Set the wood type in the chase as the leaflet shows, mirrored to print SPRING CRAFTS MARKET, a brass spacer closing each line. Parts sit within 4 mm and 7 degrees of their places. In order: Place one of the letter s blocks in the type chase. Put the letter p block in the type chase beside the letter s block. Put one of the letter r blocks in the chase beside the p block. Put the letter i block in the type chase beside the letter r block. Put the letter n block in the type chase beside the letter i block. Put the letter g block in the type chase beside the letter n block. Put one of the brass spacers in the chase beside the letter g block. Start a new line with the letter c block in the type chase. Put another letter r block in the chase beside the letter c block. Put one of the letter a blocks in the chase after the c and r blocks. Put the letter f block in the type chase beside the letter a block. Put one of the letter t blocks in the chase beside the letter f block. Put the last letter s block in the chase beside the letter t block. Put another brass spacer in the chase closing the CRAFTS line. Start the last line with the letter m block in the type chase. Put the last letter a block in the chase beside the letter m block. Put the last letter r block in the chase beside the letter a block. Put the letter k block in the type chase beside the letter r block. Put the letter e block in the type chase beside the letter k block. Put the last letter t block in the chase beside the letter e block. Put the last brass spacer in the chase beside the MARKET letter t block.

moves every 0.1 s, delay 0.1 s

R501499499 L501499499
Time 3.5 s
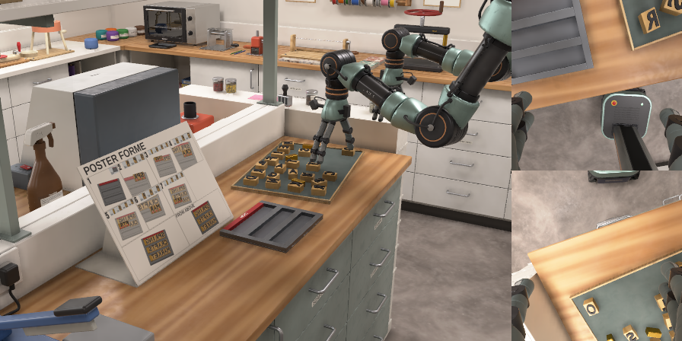C521 R610638744500600500430500428126t500425646i512574647m488574647e671589694 L552638647500600500570500572126t500575645i512426647m488426647e606604594

R501501500 L501501499
R501507500e499507502 L501507500e499508502
R502515500e499516502 L501515500e499517502
R502522499e500522501 L501522500e499522502
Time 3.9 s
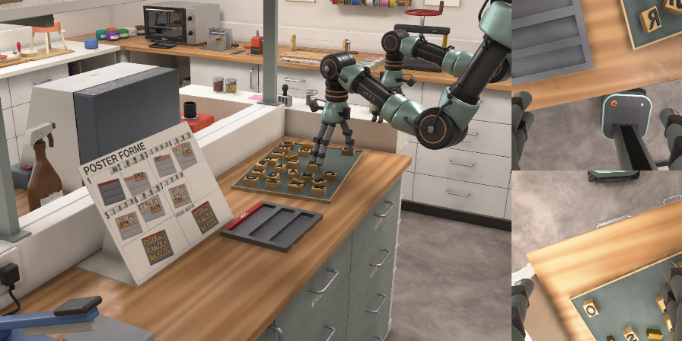C521 R610641744500600500430500428126t500425646i512574647m488574647e671590694 L552641647500600500570500572126t500575645i512426647m488426647e607605594

R501526500e500521501 L501526500e500522501
R501525500e500520501 L501525499e501521501
R502521499e499520502 L501521499e500521501
R501518499e499519501 L501518499e499520501
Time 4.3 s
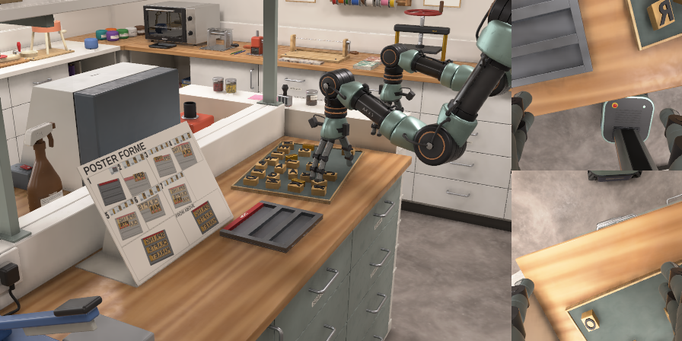C521 R610650744500600500430500428126t500425646i512574647m488574647e672600694 L552651647500600500570500572126t500575645i512426647m488426647e607615594

R501520499e499520501 L502520499e499521501
R501521500e499520502 L501520499e499521501
R501518500e499520502 L501518500e499521502
R501512500e499518501 L501512500e497519503
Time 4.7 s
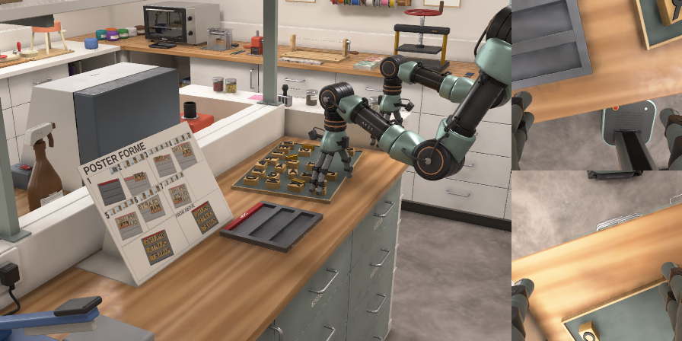C521 R610660744500600500430500428126t500425646i512574647m488574647e671609694 L552660647500600500570500572126t500575645i512426647m488426647e607624594

R501505499 L501506500
hold
hold
hold
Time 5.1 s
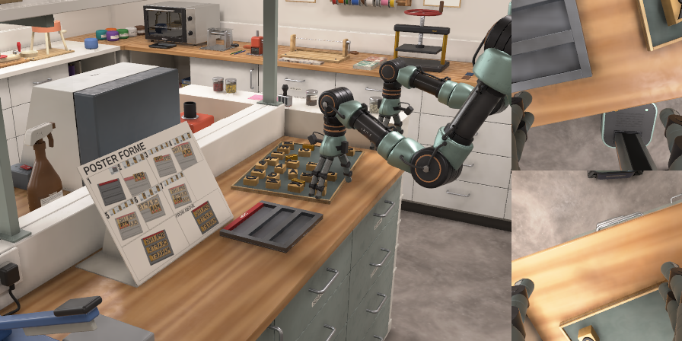C521 R610662744500600500430500428126t500425646i512574647m488574647e671614694 L552663647500600500570500572126t500575645i512426647m488426647e606629594

hold
B500500501
B504497507
B511491520
B519484535
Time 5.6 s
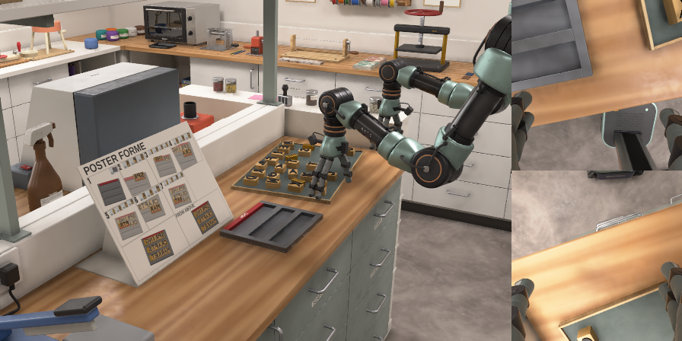C521 R609663744500600500431500428126t500425646i512574647m488574647e671614694 L552663647500600500569500572126t500575645i512426647m488426647e606629594

B526479548
B533475559
R501501502 B538472566
L501499499 B542470574
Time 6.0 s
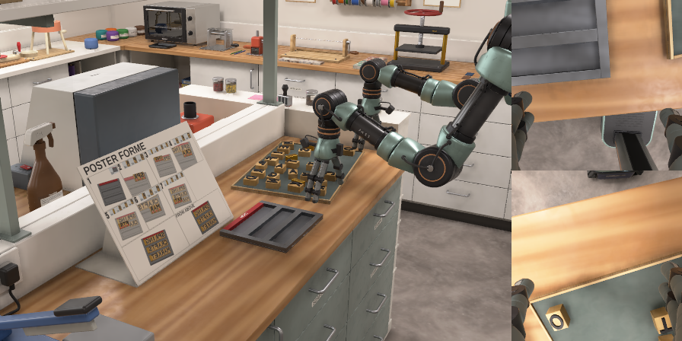C521 R590663745500600500441500420126t500425646i512574647m488574647e658614704 L546663642500600500559500581126t500575645i512426647m488426647e607629597

B541470575
B540471573
B538472569
B536474565
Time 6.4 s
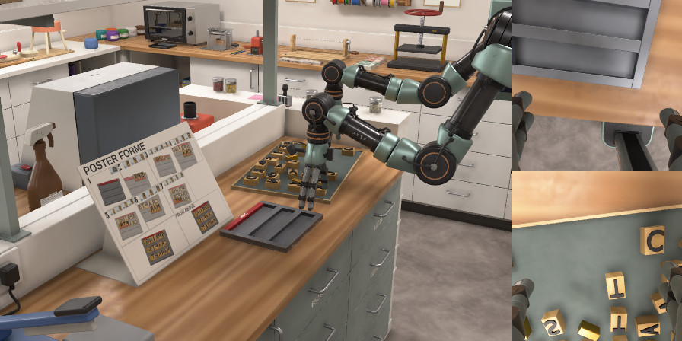C521 R559663742500600500460500409126t500425646i512574647m488574647e634614716 L538663631500600500540500592126t500575645i512426647m488426647e608629600

B529477554
B523482542
B516487530
B508494515
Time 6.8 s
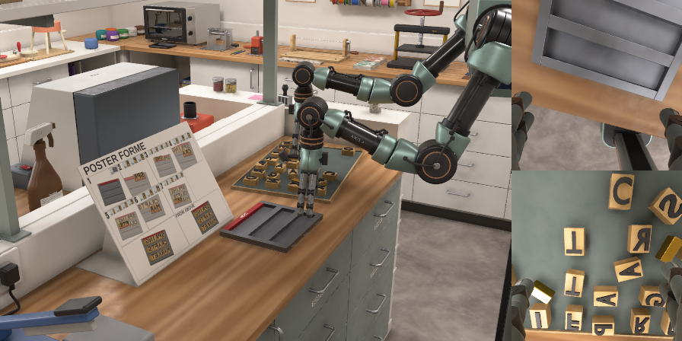C521 R538663735500600500474500403126t500425646i512574647m488574647e615614721 L535663623500600500526500597126t500575645i512426647m488426647e608629603

hold
hold
hold
hold
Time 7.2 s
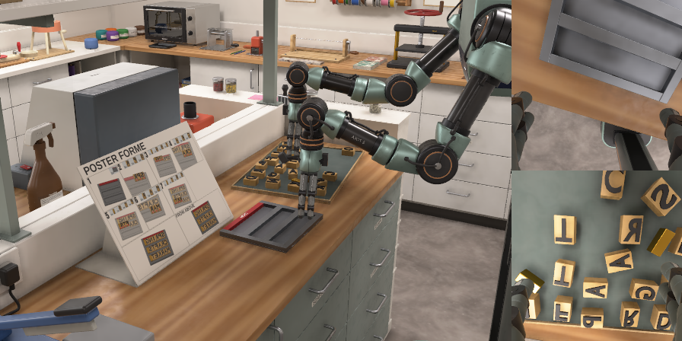C521 R533663732500600500478500402126t500425646i512574647m488574647e612614721 L534663620500600500522500598126t500575645i512426647m488426647e608629603

hold
hold
hold
hold
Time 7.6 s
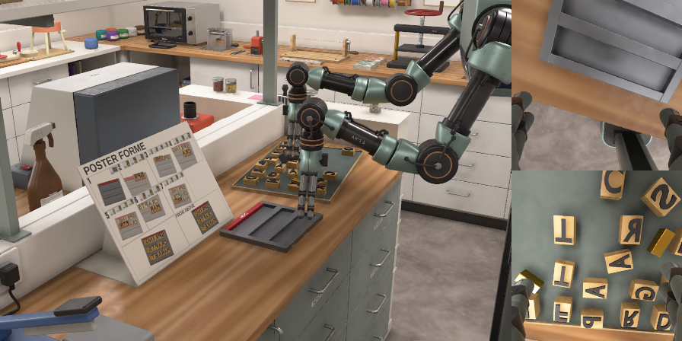C521 R533663732500600500478500402126t500425646i512574647m488574647e612614722 L534663620500600500522500598126t500575645i512426647m488426647e608629603

hold
hold
R502499502t500506500i500494500m500494500
R502500506500501500500t500512500i500488500m500488500
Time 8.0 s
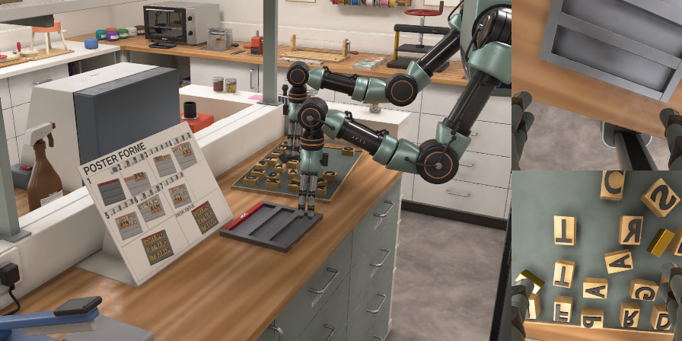C521 R533663732500600500478500402126t500425646i512574647m488574647e612614722 L534663620500600500522500598126t500575645i512426647m488426647e608629603

R505502519
R508505532t500510499i500490499m500490499
R511507546t500507500i500489500m500489500
R512509555t500506500i500489500m500489500
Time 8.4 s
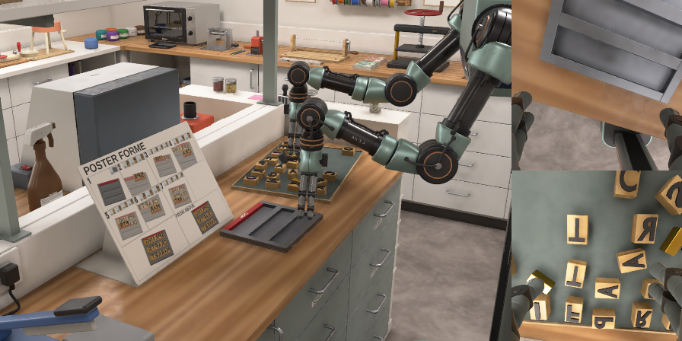C521 R534663737500600500477500403109t500436646i512562647m488562647e613615726 L534663620500600500522500598126t500575645i512426647m488426647e608629603

R513510559t500505500i500488500m500488500
R513510557500499500500t500506500i500489500m500489500
R511508549t500507500i500488500m500488500 L501499500
R510505540t500508500i500488500m500488500
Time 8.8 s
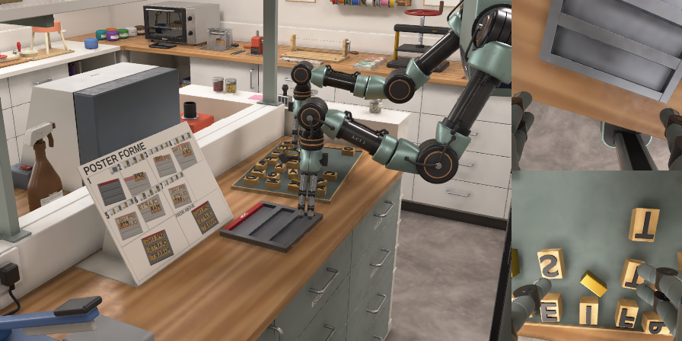C521 R539668763500600500478500403086t500444646i512548647m488548647e616615742 L534663620500600500522500598126t500575645i512426647m488426647e608629603

R507503529t500509500i500488500m500488500
R505502519t500509500i500488500m500488500
R503501510t500509500i500489500m500489500
Rt500509500i500495500m500495500
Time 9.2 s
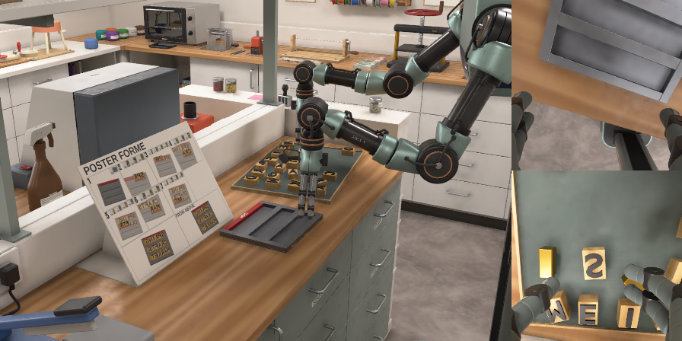C521 R542671777500600500478500402063t500454646i512534647m488534647e618613750 L534663620500600500522500598126t500575645i512426647m488426647e608629603

Rt500511500i500495500m500495500
R502498499t500512500
Rt500502499i500497499m500497499
Rt500510498i500491498m500491498
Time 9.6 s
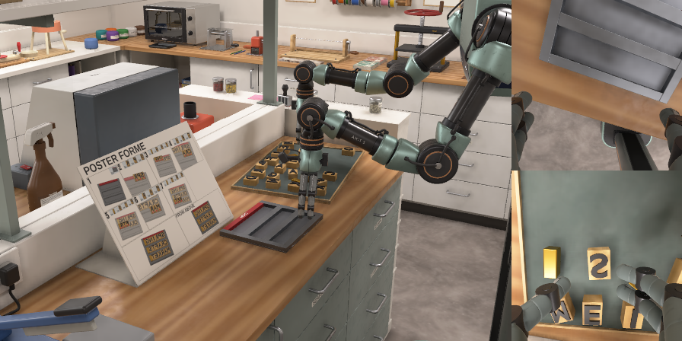C521 R543671778500600500478500402045t500466646i512528647m488528647e618613751 L534663620500600500522500598126t500575645i512426647m488426647e608629603

Rt500502500i500498500m500498500
Rt500511498i500494499m500494499
Rt500501501i500504501m500504501
R502498499
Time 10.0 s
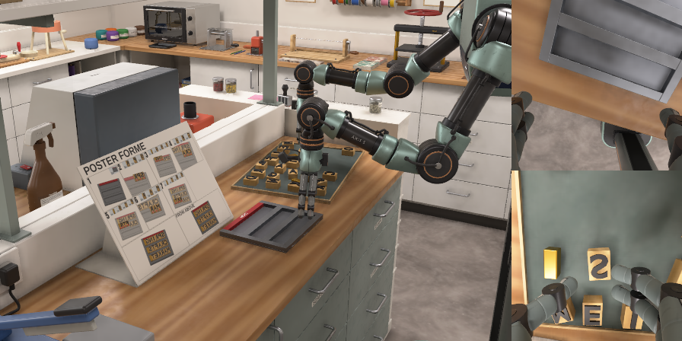C521 R543671778500600500478500402034t500472645i512523646m488523646e618613751 L534663620500600500522500598126t500575645i512426647m488426647e608629603

hold
hold
hold
R502503498
R502508497
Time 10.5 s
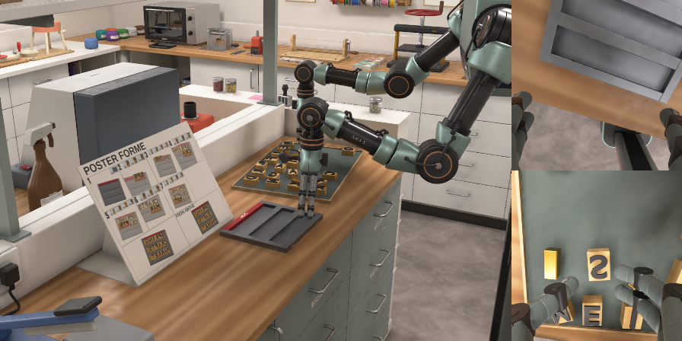C521 R543671777500600500478500402036t500473646i512526647m488526647e618614751 L534663620500600500522500598126t500575645i512426647m488426647e608629603

R502513496
R502514498500499501500
R502516499
R501516499
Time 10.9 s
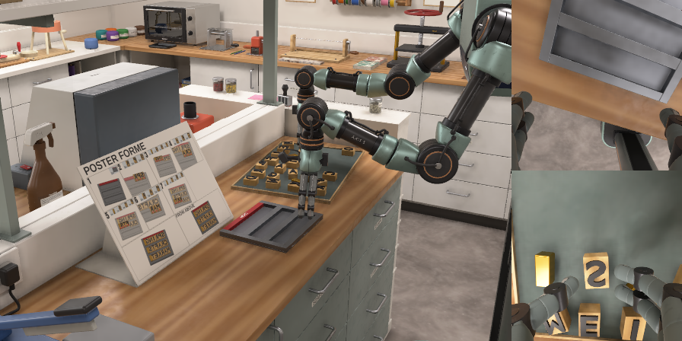C521 R543676776500600500478500402036t500473646i512526647m488526647e619614750 L534663620500600500522500598126t500575645i512426647m488426647e608629603

R501513499
R501510499
hold
hold
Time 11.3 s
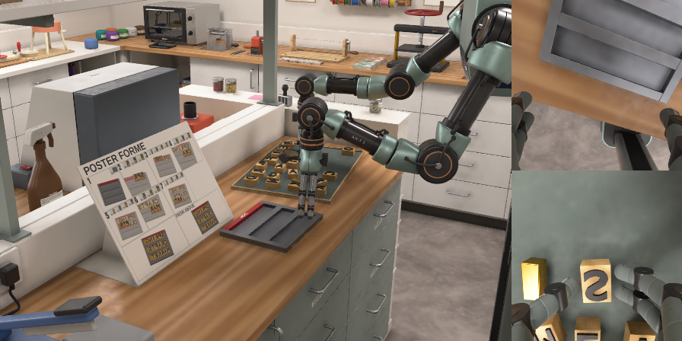C521 R543681776500600500479500402036t500473646i512526647m488526647e618614749 L534663620500600500522500598126t500575645i512426647m488426647e608629603

R501499500
hold
hold
Rt500505500i500496500m500496500
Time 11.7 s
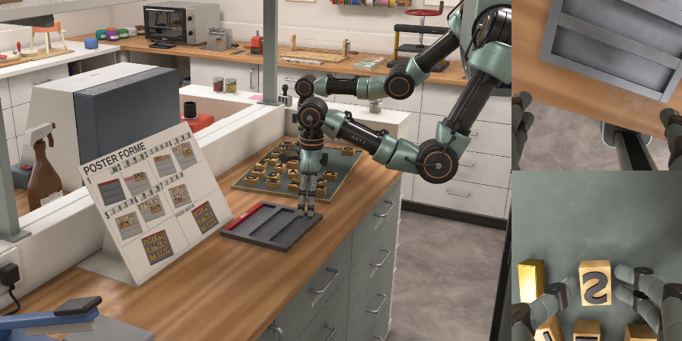C521 R543683776500600500479500402036t500473646i512526647m488526647e618614749 L534663620500600500522500598126t500575645i512426647m488426647e608629603

R501499500i500495500m500495500
Rt500506500i500495500m500495500
Rt500506500i500495500m500495500
Rt500501500i500498500m500498500
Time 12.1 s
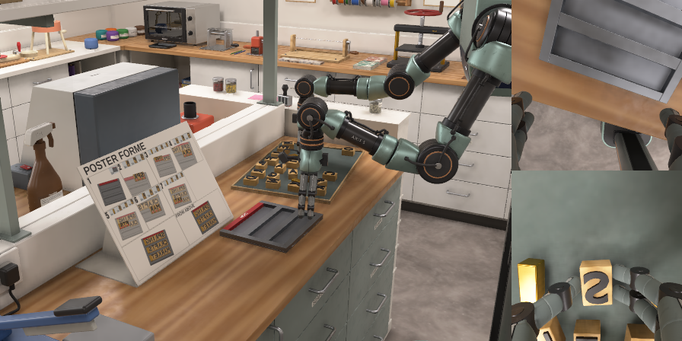C521 R543683776500600500479500402028t500477646i512522647m488522647e618614749 L534663620500600500522500598126t500575645i512426647m488426647e608629603

Rt500504498i500497499m500497499
R501497499t500508497i500494498m500494498
R501495499t500511496i500492497m500492497
R501489500
R502485500
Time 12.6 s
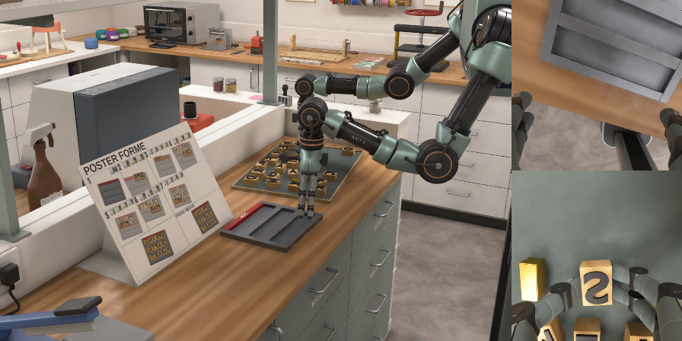C521 R543682776500600500479500402026t500478645i512521647m488521647e618614749 L534663620500600500522500598126t500575645i512426647m488426647e608629603

R502482500i500493498m500493498
R502483499500501500500
R502485499500504500500
R502488499500509501500
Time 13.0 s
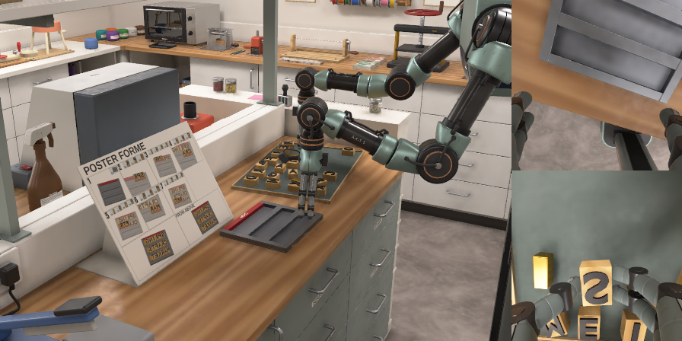C521 R543676777499600500479500402026t500478645i512521646m488521646e619615750 L534663620500600500522500598126t500575645i512426647m488426647e608629603

R503492499500516502500
R505495498501523503500
R506497497503531504500
R507499496504536504500
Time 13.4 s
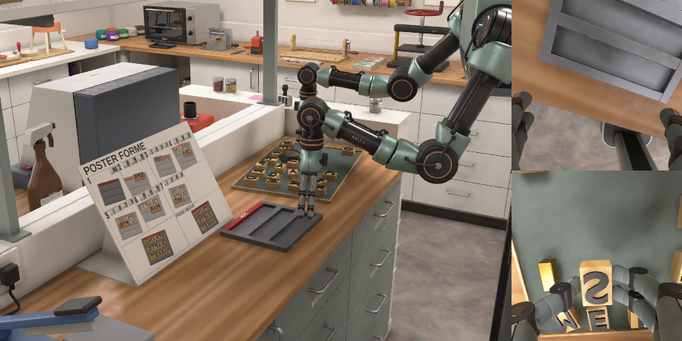C521 R544672776498600501462500407026t500478645i512521646m488521646e622617750 L534663620500600500522500598126t500575645i512426647m488426647e608629603

R506499496503534504500
R505499497503528503500
R503499498503519502500
R502499499502513501500
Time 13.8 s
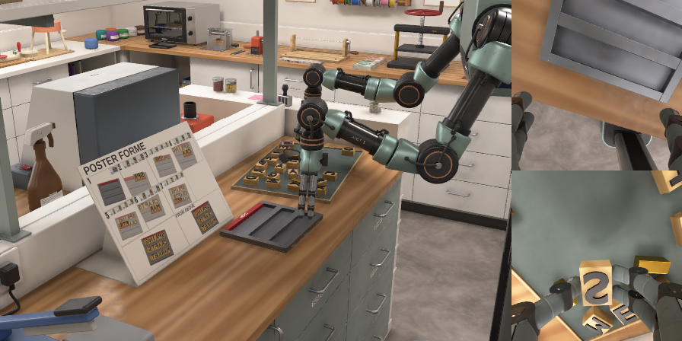C521 R546672775494599509421500439026t500478645i512521646m488521646e626621747 L534663620500600500522500598126t500575645i512426647m488426647e608629603

hold
hold
hold
B500502503
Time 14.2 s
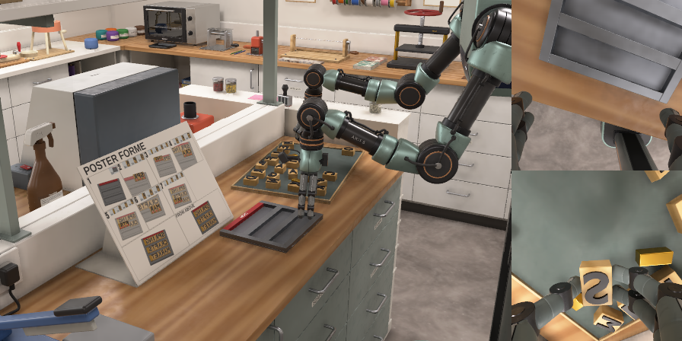C521 R546672775494599511414501448026t500478645i512521646m488521646e626621746 L534663620500600500522500598126t500575645i512426647m488426647e608629603

B501508513
B501517528
B501526543
B501533555
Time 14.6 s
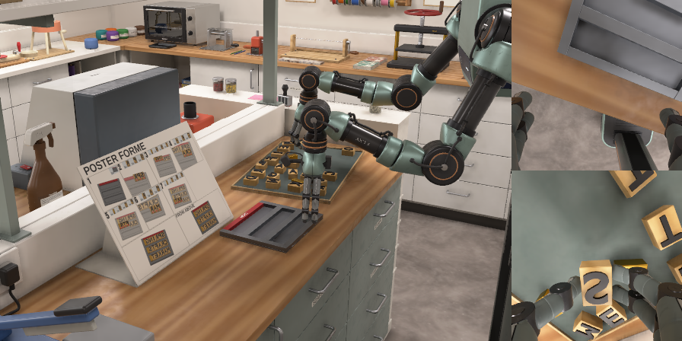C521 R539672765493599510417500444026t500478645i512521646m488521646e622621741 L536662610500600499517501599126t500575645i512426647m488426647e609629598

B502539564
B502542570
B501544573
R503499502 B501544575
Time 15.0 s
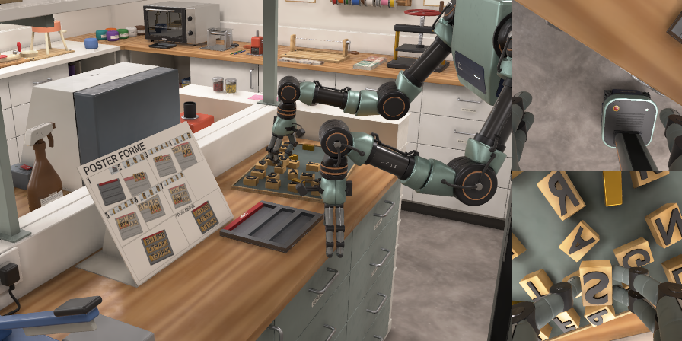C521 R518672719492599509430501429026t500478645i512521646m488521646e605621716 L544663566500600500497500600126t500575645i512426647m488426647e618629572

B501541569
B501537562
B501532554
B501524541
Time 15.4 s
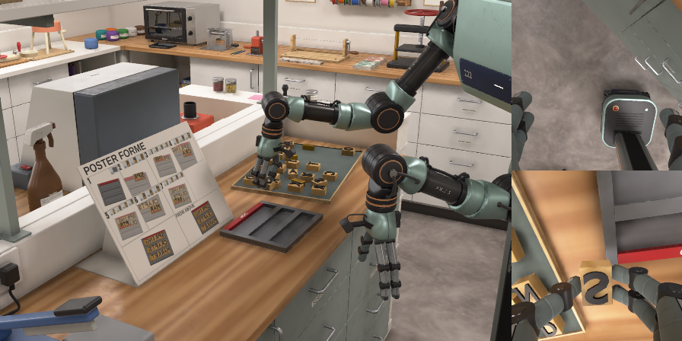C521 R506672671490599508445501416026t500478645i512521646m488521646e592621683 L562663526500600501478500597126t500575645i512426647m488426647e635629546

B501515527
B500506512
hold
hold
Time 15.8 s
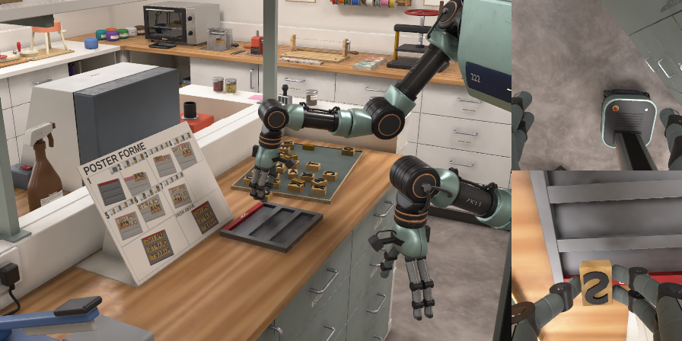C521 R505672654490599507451501413026t500478645i512521646m488521646e588621669 L570663513500600501471499596126t500575645i512426647m488426647e643629536

hold
hold
hold
hold
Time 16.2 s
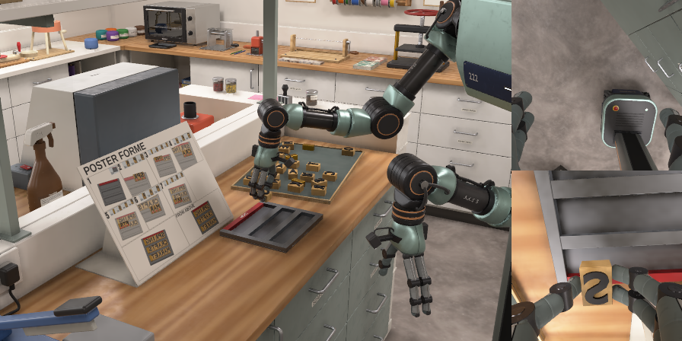C521 R504672656490599507451501413026t500478645i512521646m488521646e588621670 L570663515500600500471500596126t500575645i512426647m488426647e643629536

hold
hold
R502504506499500500500
R503510510498500500500
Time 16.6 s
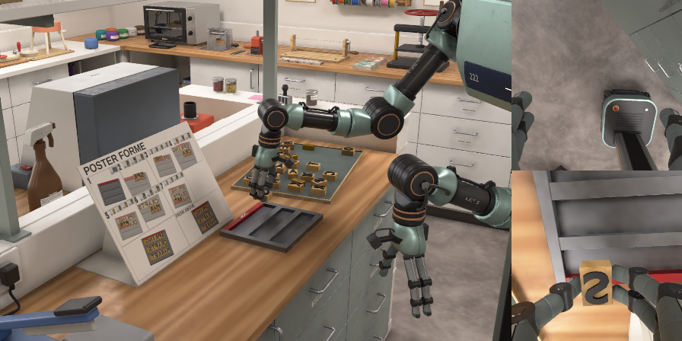C521 R504672655490599506451501413026t500478645i512521646m488521646e588621669 L570663514500600500471500596126t500575645i512426647m488426647e643629536

R503514508
R502514503
R501515500
R502513499
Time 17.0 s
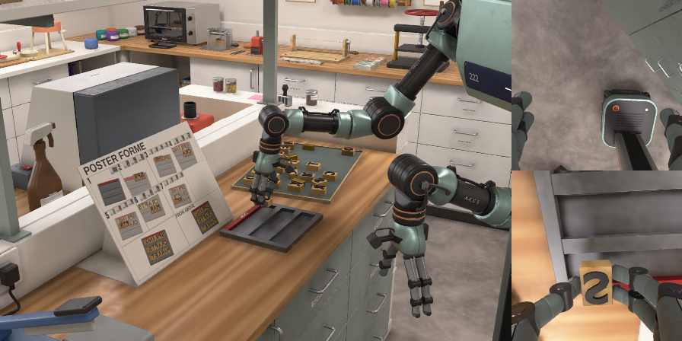C521 R505678658490599505451499413026t500478645i512521646m488521646e589622672 L570663515500600500471500596126t500575645i512426647m488426647e643629536

R503507499
R503503499500500499500
R501502500497500495500
R499504501495500492500
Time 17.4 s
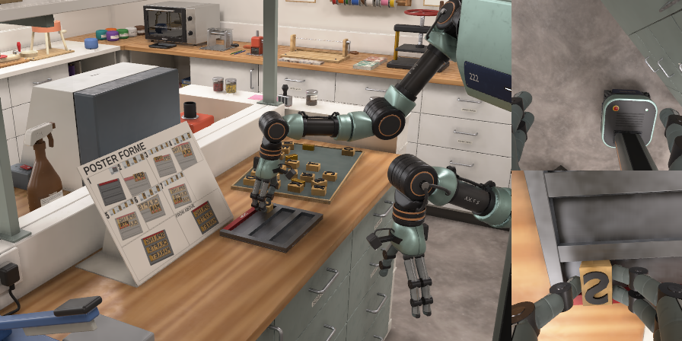C521 R506682657491599505451500413026t500478645i512521646m488521646e590622671 L570663514500600500471500596126t500575645i512426647m488426647e643629536

R499504502496500492500
R500503501497500495500
hold
hold
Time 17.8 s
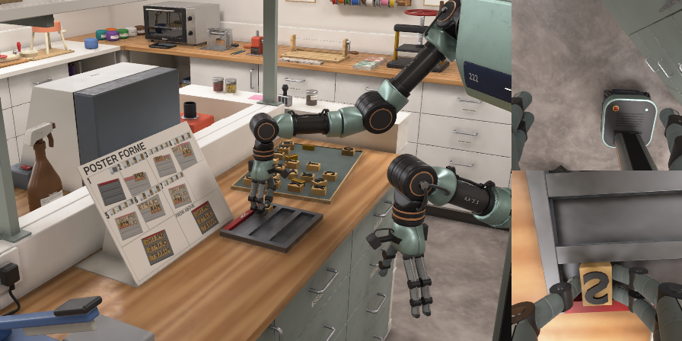C521 R505684658501600499451499413026t500478645i512521646m488521646e584618672 L570663515500600500471500596126t500575645i512426647m488426647e643629536

hold
R501499501
Rt500508498i500495499m500495499
Rt500503500i500498500m500498500
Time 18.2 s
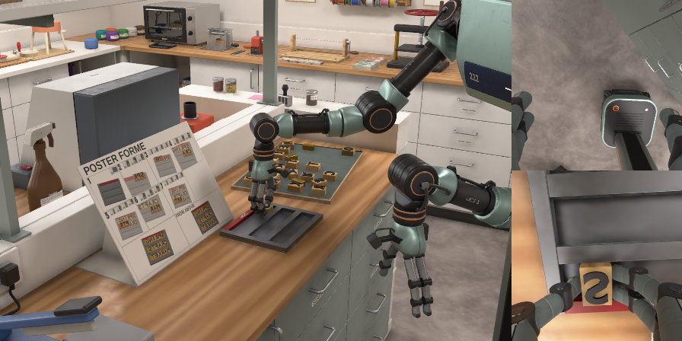C521 R505683658501600499451499413026t500478645i512521646m488521646e583618672 L570663515500600500471500596126t500575645i512426647m488426647e643629536

R501498500t500499500i500501500m500501500
Rt500498500i500502500m500502500
R501497500t500497500i500503500m500503500
R501496500
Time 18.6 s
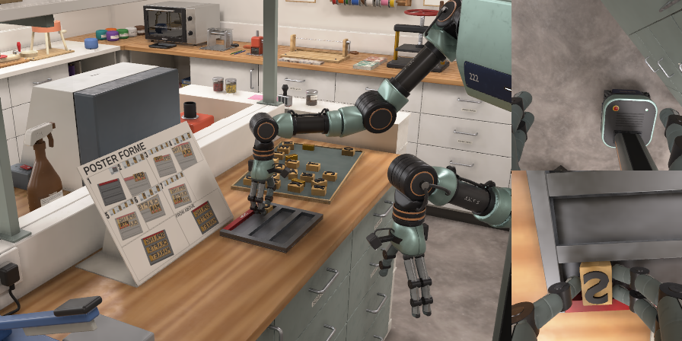C521 R505683658501600499451499413029t500476646i512523647m488523647e583618672 L570663514500600500471500596126t500575645i512426647m488426647e643629536

R501492500t500498500
R502485500
R502479501500501500500
R501479506500504500500
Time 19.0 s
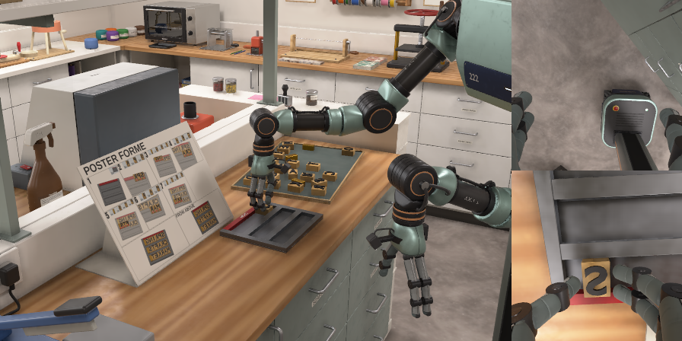C521 R505680658501600499451499413033t500474646i512525647m488524647e584618672 L570663514500600500471500596126t500575645i512426647m488426647e643629536

R501482512500507500500
R502489523500512500500
R503495533501518500500
R503499545501525500500
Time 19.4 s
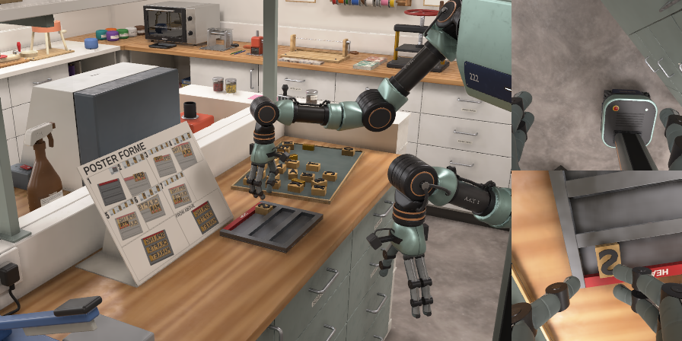C521 R505673665500600499439499420033t500474646i512525647m488525647e584618677 L570663514500600500471500596126t500575645i512426647m488426647e643629536

R504500554500530500500
R504499558500532500500
R504498560500533500500
R504498562501535500500
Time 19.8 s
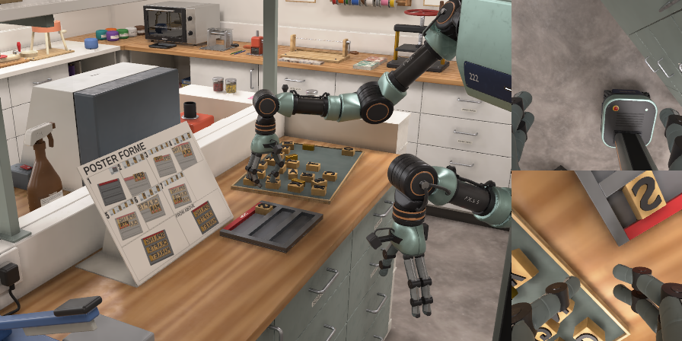C521 R507673687500600499411500454034t500474646i512525647m488525647e586616691 L570663515500600500471500596126t500575645i512426647m488426647e643629536

R504499560501534500500
R504499558501533500500
R504498555500531501500
R504498547500527501500
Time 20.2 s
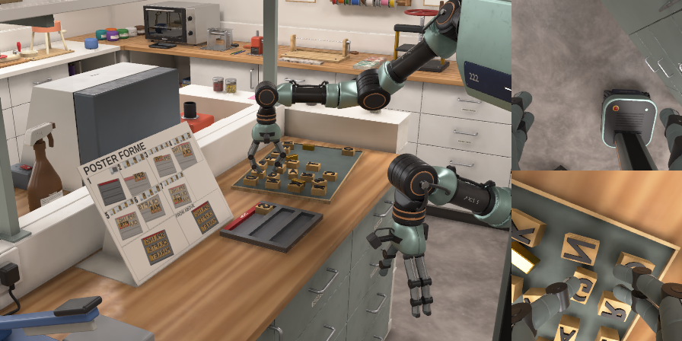C521 R508673710500600500400500496034t500474646i512525647m488525647e588610706 L570663515500600500471500596126t500575645i512426647m488426647e643629536

R503498537501522500500
R502498526501515500500
R502498516500509500500
R502498508500505500500
